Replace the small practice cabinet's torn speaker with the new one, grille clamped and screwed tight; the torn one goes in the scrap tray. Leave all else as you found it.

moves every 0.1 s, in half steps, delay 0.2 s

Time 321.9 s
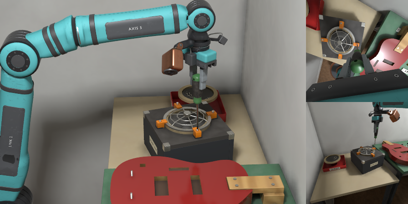C528 R533685614500600500556500417031

hold
hold
hold
R497494500500502500500
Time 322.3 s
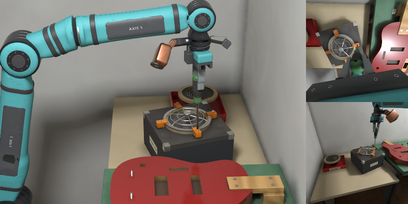C528 R533685614500600500528500404031

R497488500500496500500
R497488500500456500500
R494488499499410498500
R494492499499374498500
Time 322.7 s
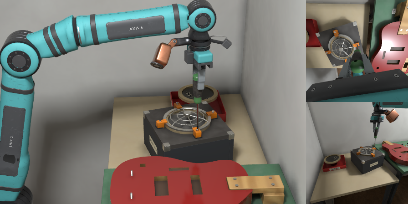C528 R533684614500600500529500404031

R494494499499356498500
R496496498500350500500
R496498498500348500500
R498498497500348500500
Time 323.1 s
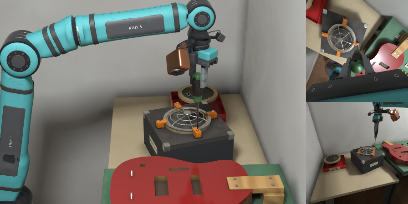C528 R532684614500600500581500441031

R498496497500348497500
R499496498500348497500
R499496498500346497500
R499496498500346500500
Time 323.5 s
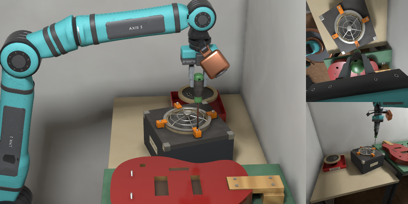C528 R533684613500600500598500520031

R499496498500346500500
R500496500500348500500
R500496500502348499500
R498496501502348499500
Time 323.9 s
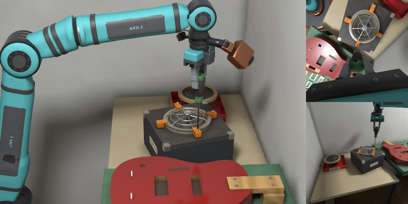C528 R533684613500600500551500586031

R498496501502346499500
R498496501500346500500
R500496503500346500500
R500498503501348502500
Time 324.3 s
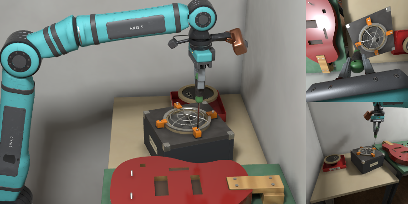C528 R533684613500600500471500596031

R500498503501348502500
R497496502501348502500
R497496502500346500500
R495496503500352500500
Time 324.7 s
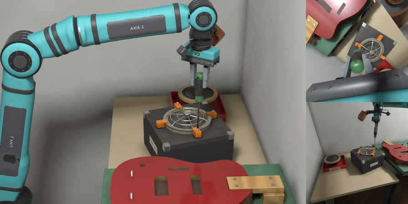C528 R534684613500600500410500543031

R497502502500388500500
R497508502498438501500
R497510500498512501500
R497506500500578500500
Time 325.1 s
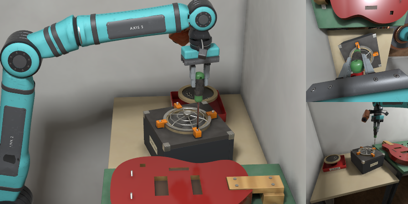C528 R533684614500600500404500471031

R498502497500622500500
R498502497500644500500
R496502498500650500500
R496502498500654500500
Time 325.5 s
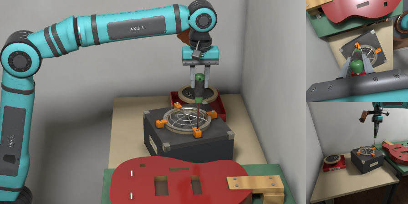C528 R534685614500600500400500508031

R494502499500654500500
R494502499500654500500
R494502499500654500500
R494502499500654500500
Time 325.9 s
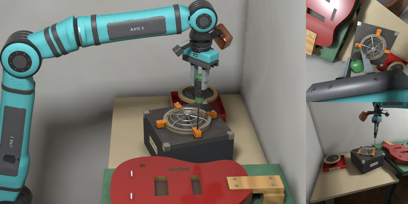C528 R533685613500600500438500578031

R494502499500656500500
R494502502500656500500
R494502502500656500500
R494502502500654500500
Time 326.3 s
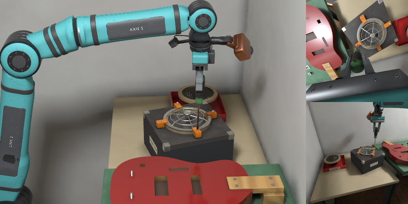C528 R533685613500600500516500599031

R495502503500654500500
R495502503500654500500
R495502503500656500500
R498502504500656500500
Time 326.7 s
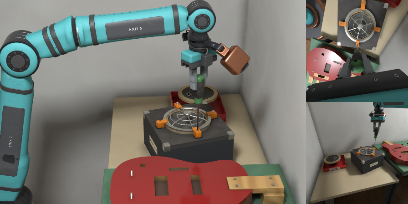C528 R533685613500600500583500555031

R498502504500656500500
R498502504500654500500
R500502503500654500500
R500502503500654500500
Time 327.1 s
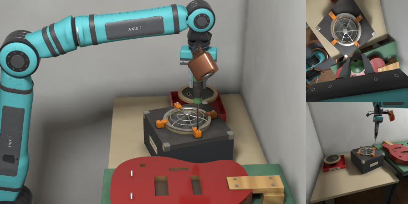C528 R532685614500600500597500475031

R500502503500652500500
R500502503500618500500
R498502501500572500500
hold
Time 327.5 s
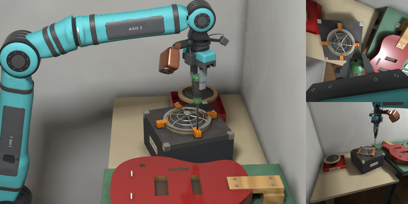C528 R533685614500600500548500412031

hold
hold
hold
R497494500500502500500
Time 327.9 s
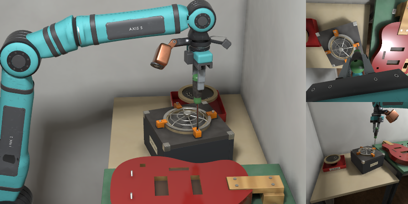C528 R533685614500600500528500404031

R497488500500496500500
R497488500500458500500
R494488499499412498500
R494492499499374498500
R494494499499356498500
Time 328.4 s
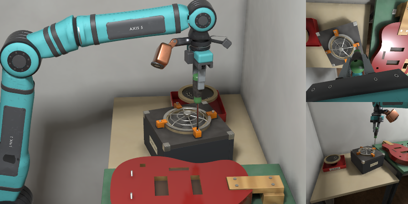C528 R533684614500600500532500405031

R496496498500350500500
R496498498500348500500
R498498497500348500500
R498496497500348497500
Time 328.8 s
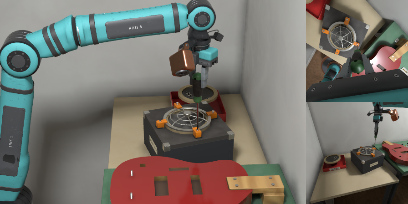C528 R532684614500600500587500450031

R498496497500346497500
R499496498500346497500
R499496498500346500500
R500496500500348500500
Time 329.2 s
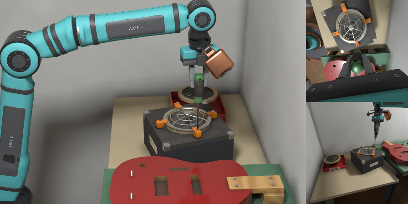C528 R533684613500600500595500530031

R500496500500348500500
R500496500502348499500
R498496501502346499500
R498496501502346499500
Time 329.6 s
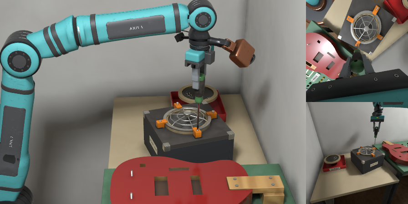C528 R533684613500600500542500591031

R498496501500346500500
R498496501500348500500
R500498503501348502500
R500498503501348502500
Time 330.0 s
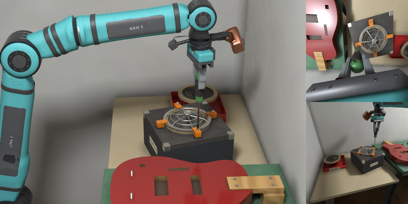C528 R533684613500600500461500592031

R498498504501346502500
R497496502500346500500
R495496503500352500500
R497502502500388500500
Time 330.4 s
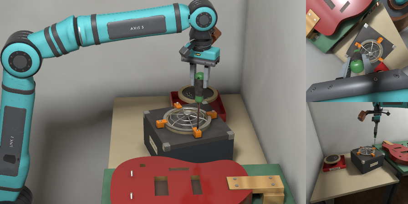C528 R534684613500600500406500533031

R497508502498438501500
R497510500498512501500
R497506500500578500500
R496502498500622500500
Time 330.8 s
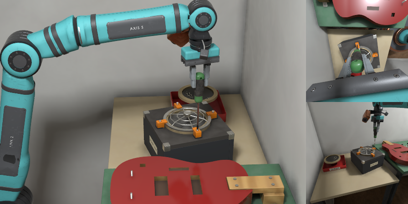C528 R533684614500600500405500468031

R498502497500644500500
R496502498500650500500
R496502498500654500500
R496502498500654500500
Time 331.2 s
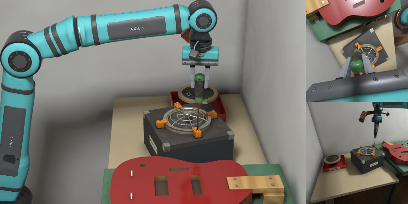C528 R534685613500600500402500518031

R494502499500656500500
R494502499500654500500
R493502500500654500500
R493502500500654500500
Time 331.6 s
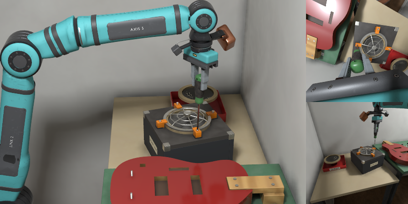C528 R533685613500600500446500584031

R494502502500656500500
R494502502500656500500
R494502502500656500500
R495502503500654500500
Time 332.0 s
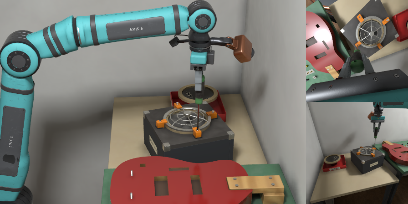C528 R533685613500600500526500597031

R495502503500654500500
R497502502500654500500
R497502502500656500500
R498502504500656500500
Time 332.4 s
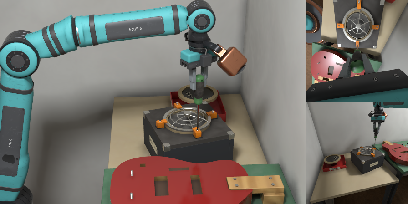C528 R532685613500600500589500546031

R498502504500656500500
R498502504500654500500
R500502503500654500500
R500502503500652500500
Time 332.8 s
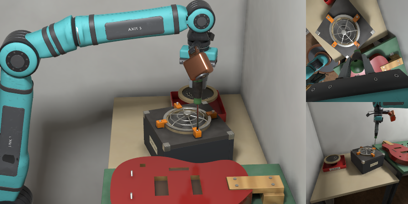C528 R532685614500600500594500465031

R500502503500618500500
R498502501500572500500
hold
hold
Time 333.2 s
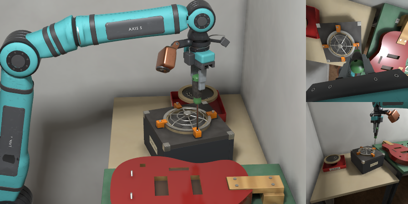C528 R533685614500600500541500409031

hold
hold
R497494500500502500500
R497488500500496500500
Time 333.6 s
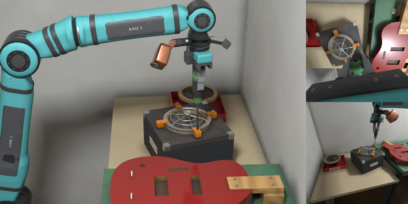C528 R533685614500600500528500404031

R497488500500458500500
R494488499500412500500
R494492499500374500500
R496496498499356498500
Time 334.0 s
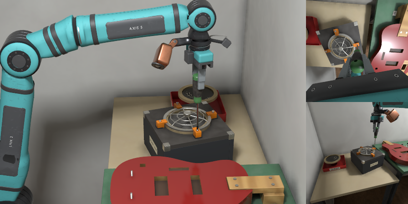C528 R533684614500600500538500407031

R496496498499350498500
R496496498499348498500
R496496498499348498500
R499496498500346500500
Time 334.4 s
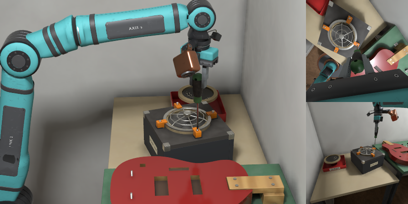C528 R532684614500600500591500459031

R499496498502346499500
R499496498502346499500
R499496498502348499500
R499496498502348499500
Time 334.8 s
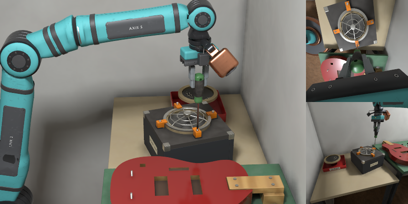C528 R533684613500600500592500540031

R499498498500348500500
R500498500500346500500
R500496500502346499500
R498496501502346499500
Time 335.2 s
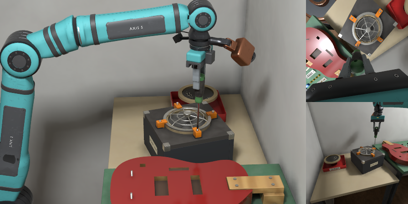C528 R533684613500600500532500595031

R498496501502348499500
R498496501500348500500
R500496503500348500500
R500496503501346502500
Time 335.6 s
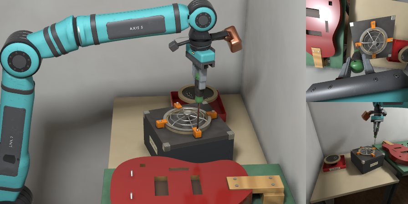C528 R533684613500600500452500588031

R498496504501346502500
R497496502501346502500
R497498502500352500500
R497504502500388500500
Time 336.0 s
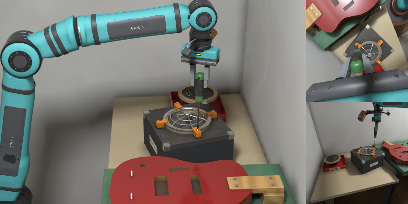C528 R534684613500600500403500523031

R497510502500440500500
R496508501498514501500
R497504500498578501500
R497502500500622500500
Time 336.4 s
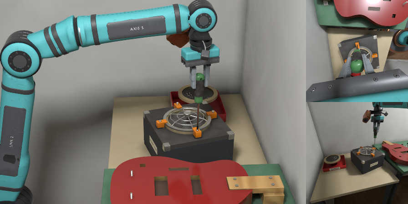C528 R534685614500600500405500468031

R498502497500642500500
R496502498500650500500
R496502498500652500500
R496502498500654500500
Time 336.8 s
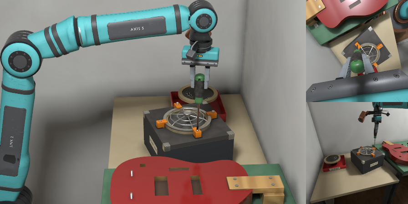C528 R534685613500600500404500528031

R494502499500654500500
R494502499500654500500
R493502500500654500500
R493502500500654500500
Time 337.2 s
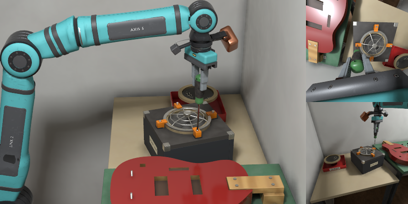C528 R533685613499600500455500589031

R494502502500656500500
R494502502500656500500
R494502502500654500500
R495502503500654500500
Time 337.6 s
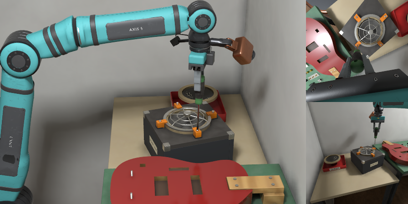C528 R533685613500600500536500593031

R495502503500654500500
R497502502500654500500
R498502504500654500500
R498502504500654500500
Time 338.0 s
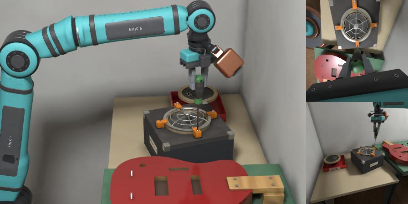C528 R532685613500600500593500536031

R498502504500654500500
R498502504500654500500
R500502503500656500500
R500502503500652500500
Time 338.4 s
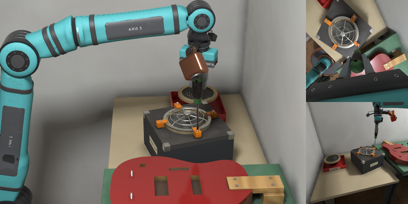C528 R532685614500600500590500456031

R500502503500618500500
R498502501500572500500
hold
hold
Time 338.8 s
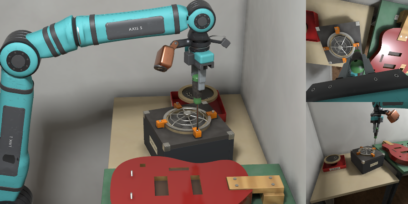C528 R533685614500600500536499407031

hold
hold
R497494500500502500500
R497488500500496500500
R497488500500456500500
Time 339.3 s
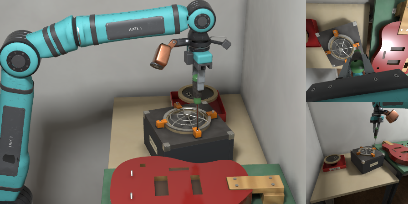C528 R533685614500600500528500404031

R494488499500410500500
R494492499499374498500
R496494498499356498500
R496496498499350498500
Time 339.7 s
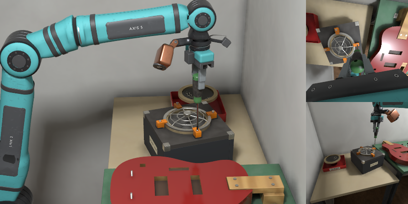C528 R533684614500600500545500410031

R496496498500348500500
R498498497500348500500
R498496497500348500500
R499496498500346497500
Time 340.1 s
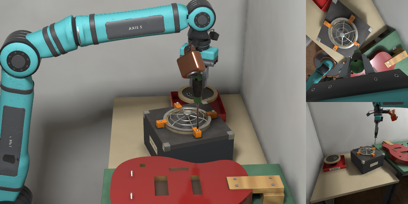C528 R532684614500600500595500469031

R499496498500346497500
R499496498502346499500
R499498498500348500500
R500498500500348500500
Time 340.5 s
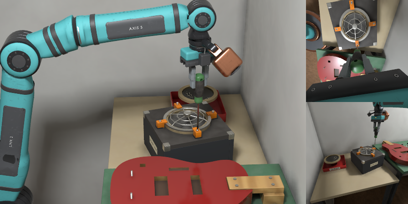C528 R533684613500600500587500549031

R500496500502348499500
R498496501502346499500
R498496501502346499500
R498496501500346500500
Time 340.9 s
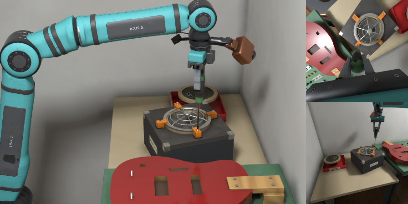C528 R533684613500600500522500597031

R500496503500348500500
R500496503501348502500
R500496503501348502500
R497496502501346502500
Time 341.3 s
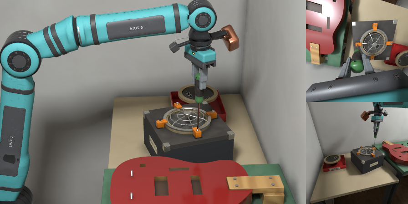C528 R533684613500600500443500582031

R497496502500346500500
R495498503500352500500
R497504502500388500500
R497510502498438501500
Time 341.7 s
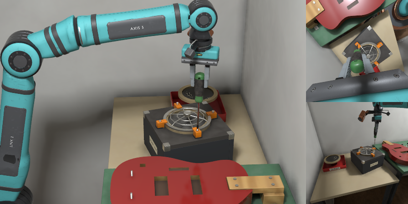C528 R534684613500600500401500513031

R497508500498512501500
R497504500500578500500
R496502498500622500500
R498502497500644500500
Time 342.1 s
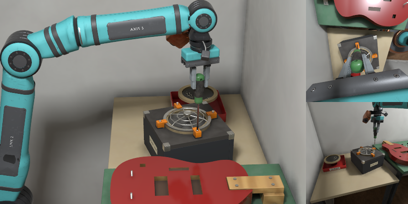C528 R534685614500600500405500470031

R496502498500650500500
R496502498500652500500
R494502499500654500500
R494502499500654500500
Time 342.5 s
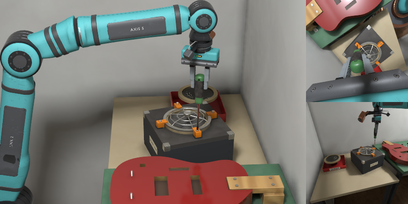C528 R534685613500600500407500538031

R494502499500654500500
R494502499500654500500
R494502499500654500500
R494502502500654500500
